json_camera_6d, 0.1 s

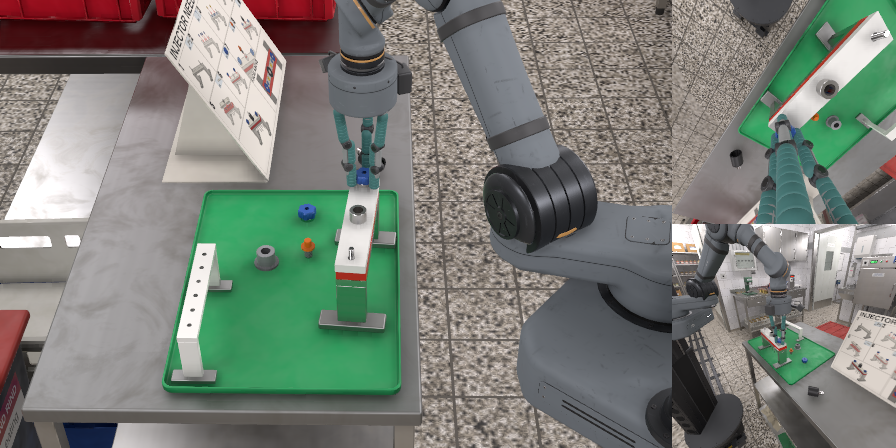R 44 -76 1577, 3 77 64, -22 63 -75, 25. Camera 1090, -3 -77 -63
{"arm": {"position": [0.044, -0.076, 1.577], "rotation": [0.975, 0.119, -0.189, -0.222, 0.627, -0.747], "gripper": 0.025}}

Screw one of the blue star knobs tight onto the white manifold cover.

{"arm": {"position": [0.045, -0.076, 1.578], "rotation": [0.779, 0.390, -0.491, -0.627, 0.513, -0.586], "gripper": 0.015}}
